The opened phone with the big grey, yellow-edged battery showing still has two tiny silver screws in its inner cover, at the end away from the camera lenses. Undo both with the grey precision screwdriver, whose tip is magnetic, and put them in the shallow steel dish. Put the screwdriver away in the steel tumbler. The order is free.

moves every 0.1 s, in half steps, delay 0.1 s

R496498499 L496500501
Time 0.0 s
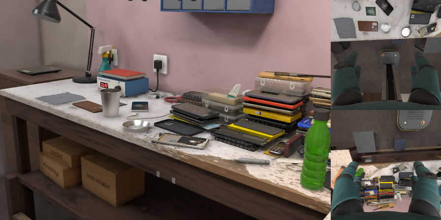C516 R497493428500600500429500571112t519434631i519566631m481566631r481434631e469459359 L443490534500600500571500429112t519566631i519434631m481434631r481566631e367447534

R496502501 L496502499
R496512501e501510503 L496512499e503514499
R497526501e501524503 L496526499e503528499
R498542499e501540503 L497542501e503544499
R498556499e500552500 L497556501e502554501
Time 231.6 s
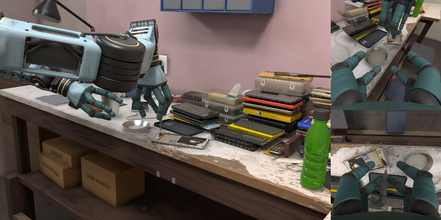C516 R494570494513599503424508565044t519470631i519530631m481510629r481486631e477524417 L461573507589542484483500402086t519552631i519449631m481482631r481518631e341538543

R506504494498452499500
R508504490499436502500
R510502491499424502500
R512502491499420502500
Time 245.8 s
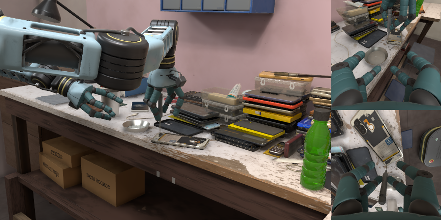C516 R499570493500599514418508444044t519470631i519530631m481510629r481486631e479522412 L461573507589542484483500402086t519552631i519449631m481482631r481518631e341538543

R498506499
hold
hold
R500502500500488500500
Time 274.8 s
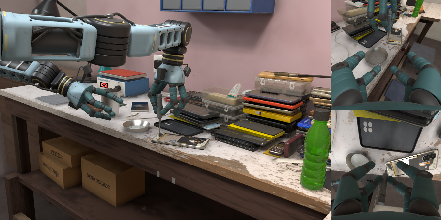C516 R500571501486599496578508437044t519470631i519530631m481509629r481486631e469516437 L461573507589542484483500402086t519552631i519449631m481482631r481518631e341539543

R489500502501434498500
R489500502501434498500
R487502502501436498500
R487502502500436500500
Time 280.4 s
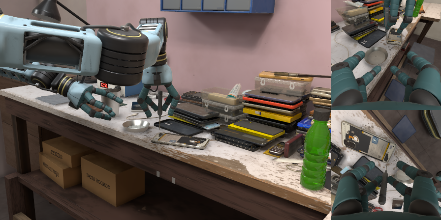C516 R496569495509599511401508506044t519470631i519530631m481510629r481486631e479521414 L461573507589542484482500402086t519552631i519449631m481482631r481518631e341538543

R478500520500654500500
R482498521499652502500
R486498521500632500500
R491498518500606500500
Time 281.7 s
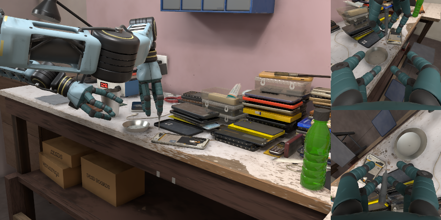C516 R492569500513599495481508598044t519470631i519530631m481510629r481486631e474522427 L461573507589542484483500402086t519552631i519449631m481482631r481518631e341538543

R502500482
hold
R500502494
hold
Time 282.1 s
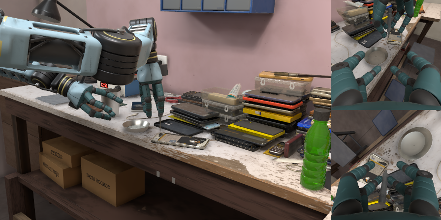C516 R492570497513599495481507598044t519470631i519530631m481510629r481486631e475523424 L461573507589542484483500402086t519552631i519449631m481482631r481518631e341538543

R498502499
R498504499
R498506499
hold
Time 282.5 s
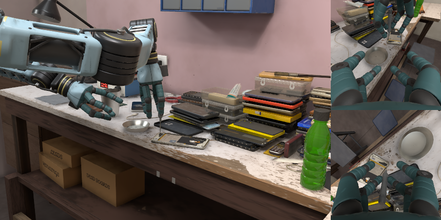C516 R493570497513599495481508598044t519470631i519530631m481510629r481486631e475523424 L461573507589542484483500402086t519552631i519449631m481482631r481518631e341538543

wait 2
R499498497
R499494497
hold
R498494499
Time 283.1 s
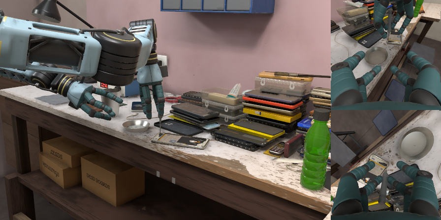C516 R492570497513599495481508598044t519470631i519530631m481510629r481486631e475523424 L461573507589542484483500402086t519552631i519449631m481482631r481518631e341538543

hold
R498498499
R499502497
R499506497
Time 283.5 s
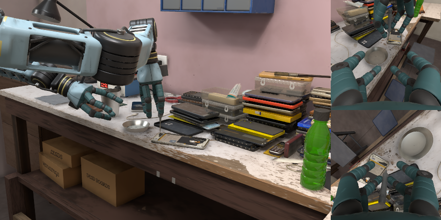C516 R492570497513599495481508598044t519470631i519530631m481510629r481486631e475523424 L461573507589542484483500402086t519552631i519449631m481482631r481518631e341538543

R499506497
hold
hold
R498504499
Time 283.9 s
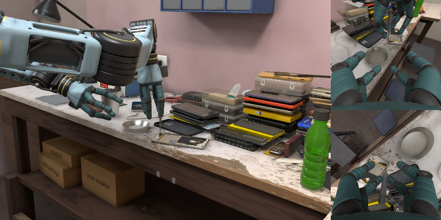C516 R492570497513599495481508598044t519470631i519530631m481510629r481486631e475523424 L461573507589542484483500402086t519552631i519449631m481482631r481518631e341538543

R498506499500498500500
R499506497500490500500
R500506494500476500500
R502506490500454500500
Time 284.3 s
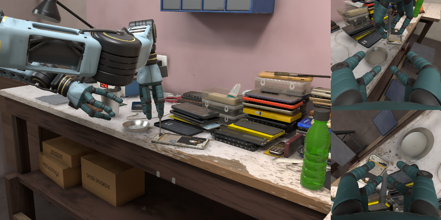C516 R492571497514599495479507598044t519470631i519530631m481509629r481486631e475523424 L461573507589542484483500402086t519552631i519449631m481482631r481518631e341538543

R503504486500434500500
R504504484499422502500
R505504485499414502500
R505504485499412502500
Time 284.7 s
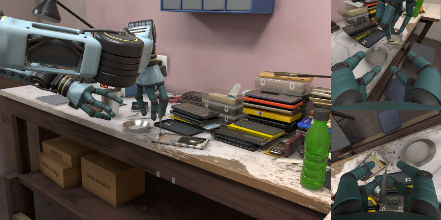C516 R493571496515599500448508585044t519470631i519530631m481509629r481486631e477523420 L461573507589542484482500402086t519552631i519449631m481482631r481518631e341538543

R507504486500410500500
R509504486500412500500
R510504489498412499500
R512504490497412501500
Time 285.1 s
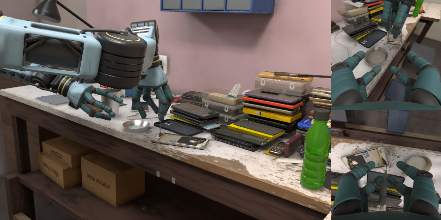C516 R494571494513599507415508552044t519470631i519530631m481509629r481486631e478523415 L461573507589542484482500402086t519552631i519449631m481482631r481518631e341538543

R512504491497414501500
R511504493500428500500
R508504496500446500500
R505504498500468500500
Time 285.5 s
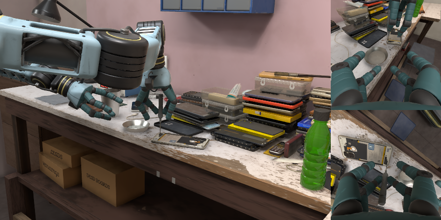C516 R496571493509599512401508512044t519470631i519530631m481509629r481486631e479522411 L461573507589542484483500402086t519552631i519449631m481482631r481518631e341538543

R501504498
hold
hold
hold
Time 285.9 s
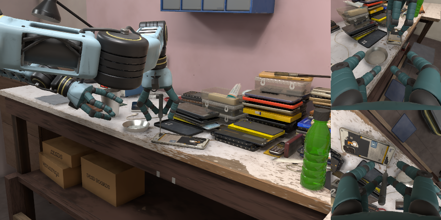C516 R497571493508599513400508502044t519470631i519530631m481509629r481486631e479522411 L461573507589542484483500402086t519552631i519449631m481482631r481518631e341538543

R501506498498484499500
R505506498498466499500
R509506499498442499500
R513506498498424499500
R515504501499410502500
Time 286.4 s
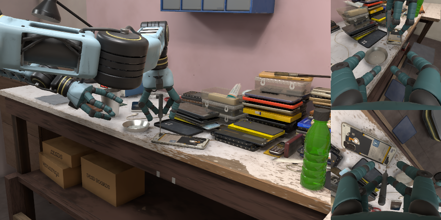C516 R497571493507599513401508488044t519470631i519530631m481509629r481486631e479522410 L461573507589542484483500402086t519552631i519449631m481482631r481518631e341538543

R514504503500404500500
R512504507500400500500
R512504509498400499500
R511504510498400499500
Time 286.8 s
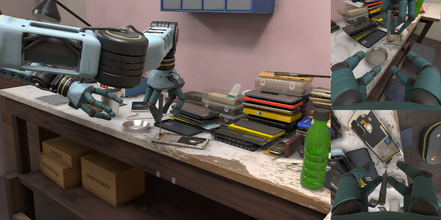C516 R500571493499599515418508443044t519470631i519530631m481509628r481486631e479521412 L461573507589542484483500402086t519552631i519449631m481482631r481518631e341538543

R509506512498402499500
R509506512501406498500
R505504510501410498500
R504504512501412498500
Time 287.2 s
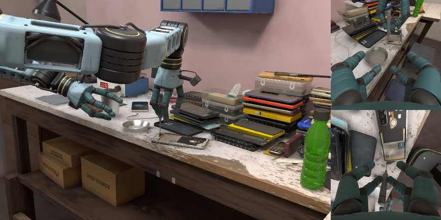C516 R501571495492599512458508410044t519470631i519530631m481509628r481486631e478520417 L461573507589542484483500402086t519552631i519449631m481482631r481518631e341538543

R502504511501416498500
R500506513498418499500
R498504512498420499500
R496504511499424497500
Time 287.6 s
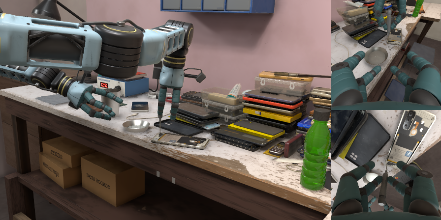C516 R502571497487599508502508400044t519470631i519530631m481509628r481486631e476519423 L461573507589542484483500402086t519552631i519449631m481482631r481518631e341538543

R496504511501426498500
R495506509501428498500
R495506509501430498500
R495504509501432498500
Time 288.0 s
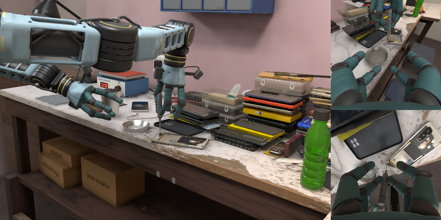C516 R501571499485599502541508409044t519470631i519530631m481509628r481486631e473517430 L461573507589542484483500402086t519552631i519449631m481482631r481518631e341538543

R493504508501434498500
R493504508500434500500
R492506505500434500500
R490504505500434500500
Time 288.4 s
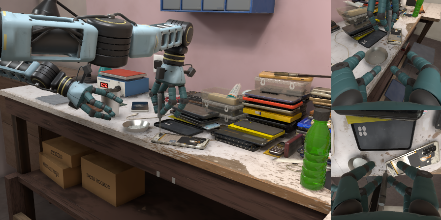C516 R501571500486599498567508426044t519470631i519530631m481509628r481486631e470516435 L461573507589542484483500402086t519552631i519449631m481482631r481518631e341538543

R490504505501434498500
R490504505501436498500
R488504504501436498500
R489504502501436498500
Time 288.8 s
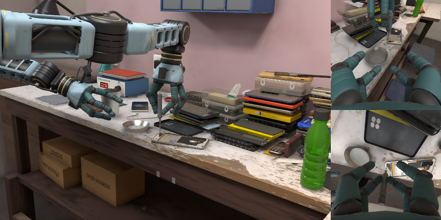C516 R500571501487599493588508453044t519470631i519530631m481509628r481486631e467515439 L461573507589542484483500402086t519552631i519449631m481482631r481518631e341538543

R487504502500434500500
R487506500500434500500
R487506500500434500500
R488504498500436500500
